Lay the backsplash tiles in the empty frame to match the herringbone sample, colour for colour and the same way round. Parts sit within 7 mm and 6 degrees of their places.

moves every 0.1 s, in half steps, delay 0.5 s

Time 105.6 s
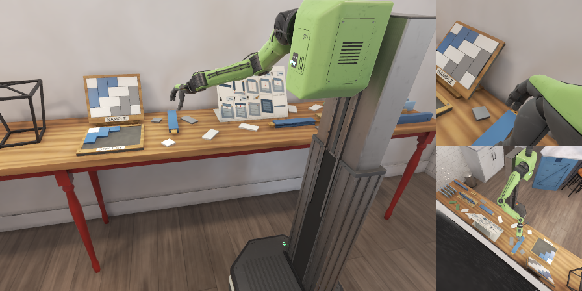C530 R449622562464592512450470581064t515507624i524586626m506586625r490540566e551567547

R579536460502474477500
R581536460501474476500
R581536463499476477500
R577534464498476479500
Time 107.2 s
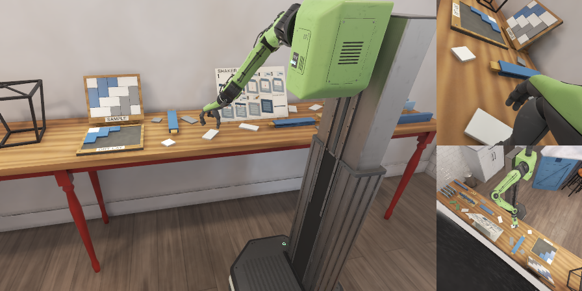C530 R495641541501600505410498545064t515507624i524586626m506586625r490540566e561543559

hold
R497500500
hold
Rt500504500i500497500m500496500
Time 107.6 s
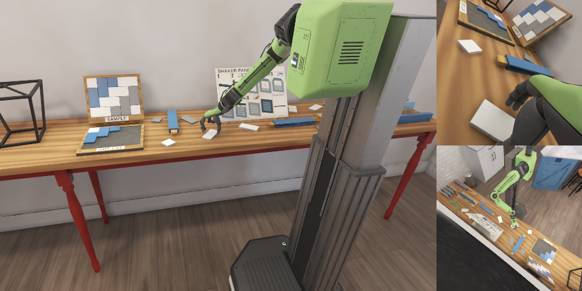C530 R495652542498600501408498540064t515507624i524586626m506586625r490540566e572557553

R500500500t500512500i500489500m500488500
R500502500t500512500i500489500m500488500
R500504500t500501500i500499500m500499500
R500504500t501505499i499499499m500499499r500500499
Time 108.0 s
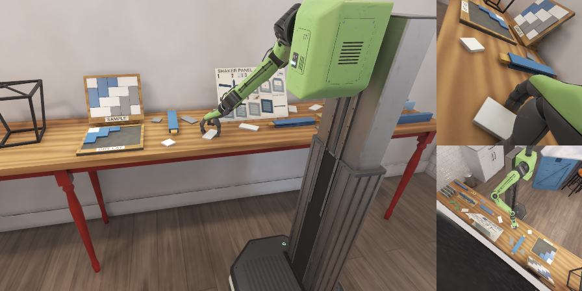C530 R495653541498600500408498539064t515507624i524586626m506586625r490540566e573559552

Rt501511498i499496499m500496498r500500497
R500504500t501513498i499494499m500493498
Rr500500497
R497500500t501514498i500493499m500492499r500500497
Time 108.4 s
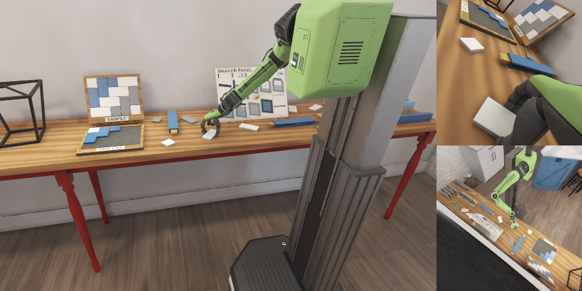C530 R495653542498600500408498539048t515515625i524578626m506578626r490540566e573559552

R496488501502504499500
R493470501504506499500r500500497
R476454502505510503500
R457444505506516508500r500501497
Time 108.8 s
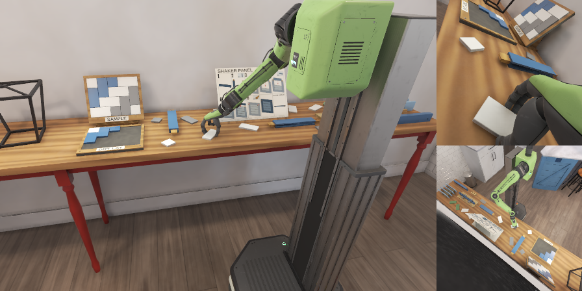C530 R495653541498600500408498539046t515517624i523578625m506578625r490540562e573559552

R440438509509520513500
R428434511507522518500
R425434514507522520500t500514498r500501499
R425434514505522522500
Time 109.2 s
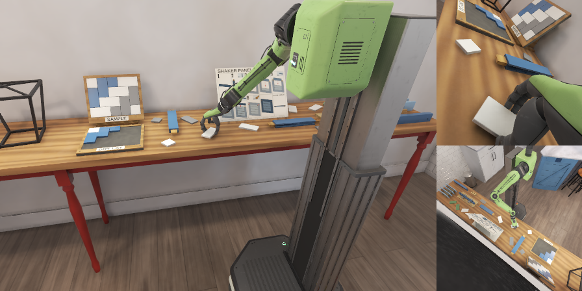C530 R493648542498600503410497543045t515517624i524577625m507577625r490540559e569554555

R425434514501522523500
R424434515499522524500r500501499
R422434516499522524500
R422432516497522524500
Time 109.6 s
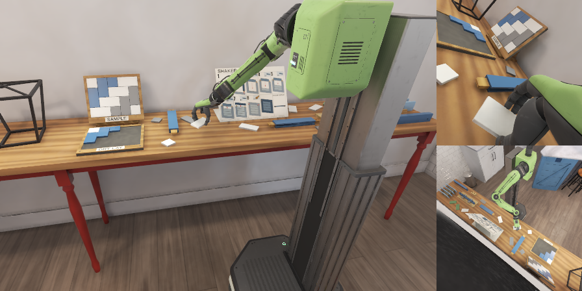C530 R478634545487599509419484556045t515517624i524577625m507577625r490541557e562552556

R424432515494522524500
R425432517494522524500
R428434517491522523500
R435438513491520521500
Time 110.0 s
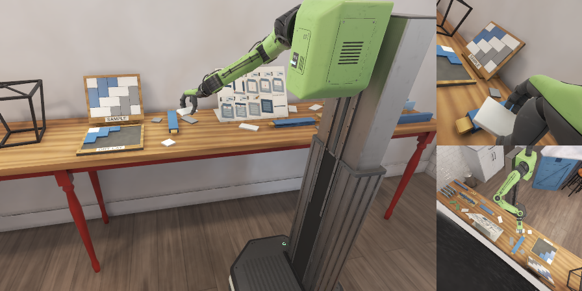C530 R462621548472595513433471569045t515517624i524577625m507577625r490543556e556557553

R461460510495512512500
hold
hold
hold
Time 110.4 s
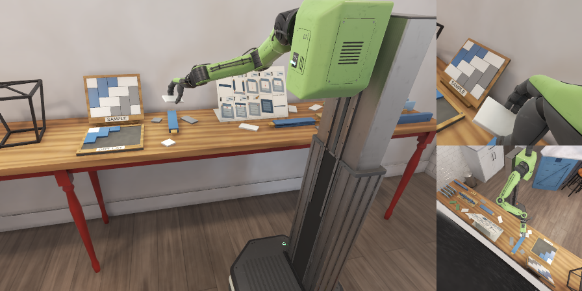C530 R445607551458590513451466580045t515517624i524577625m507577625r490543555e548564548

hold
hold
B504500500
B514500500
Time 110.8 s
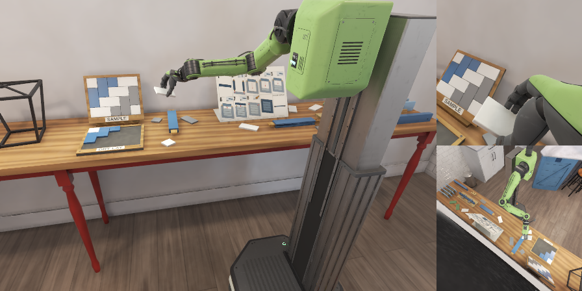C530 R440602552455588513457465583045t515517624i524577625m507577625r490543555e544566546

R499500498500500500500t502514498 B529500500
B543500500
R489504496 B553500501
B558500501
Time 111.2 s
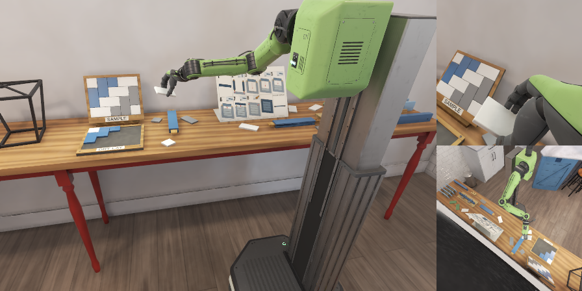C530 R440602552454588513457465583045t515517624i524577625m507577625r490543555e544566546

B559500501
B555500500
B546500500
B534500500
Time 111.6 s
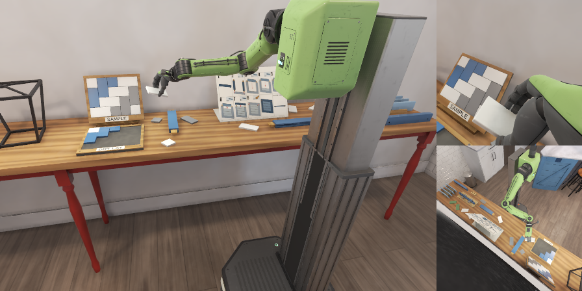C530 R424602549454588513457465583045t515517624i524577625m507577625r490543555e528566543

B520500500
hold
hold
hold
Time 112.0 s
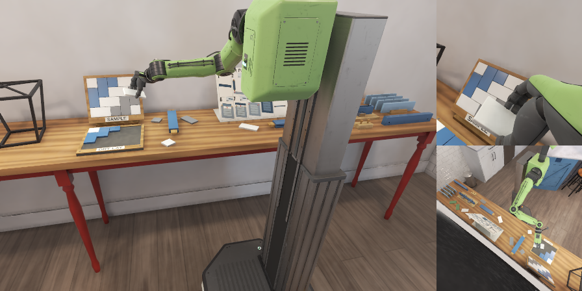C530 R400602543455588513457465583045t515517624i524577625m507577625r490543555e505566537

hold
hold
hold
R502504499e500506500
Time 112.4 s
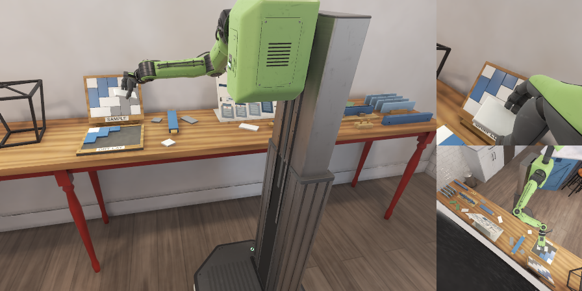C530 R395602542454588513457465583045t515517624i524577625m507577625r490543555e500566536

R503516500e500518500
R502532499e500534500
R499546498e500544500
R499556498e500550497
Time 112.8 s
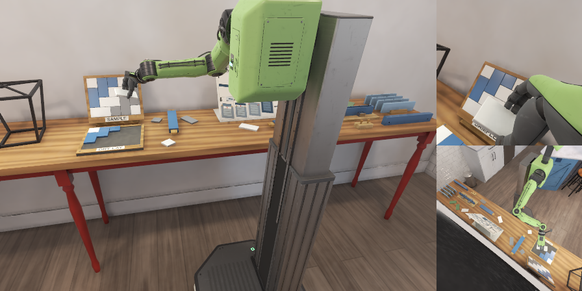C530 R395602542454588513457465583045t515517624i524577625m507577625r490543555e500566536

R500556500e500552497
R502550499e500548497
R500544497e500546500
R500544497e500546500
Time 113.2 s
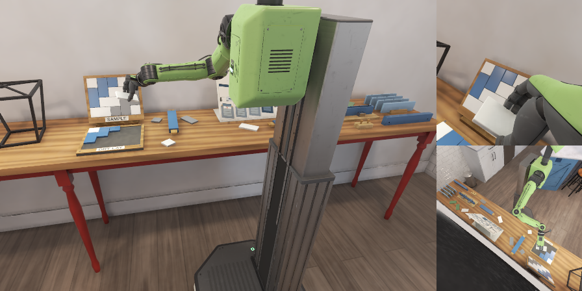C530 R396608542454588513457465583045t515517624i524577625m507577625r490543555e500572536

R499546498e499546498
R499546498e499546498
R500546497e499546498
R500542497e500544500
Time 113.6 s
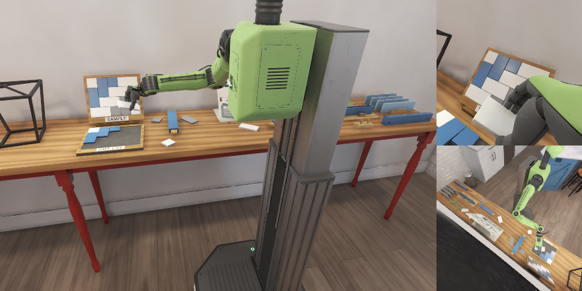C530 R396620542455588513457466583045t515517624i524577625m507577625r490543555e501583536

R500532497e498540504
R500518500e498524501
R500504500
Rt500514498
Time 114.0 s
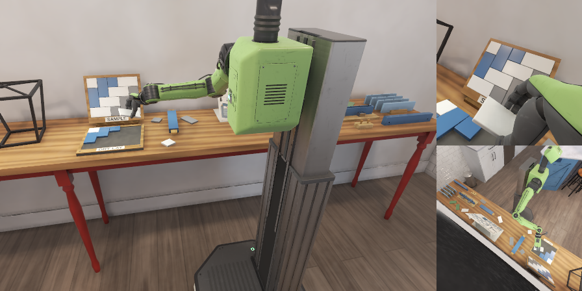C530 R396630542455588513457466583045t515517624i524577625m507577625r490543555e501593536

hold
hold
hold
R497508505498510491500
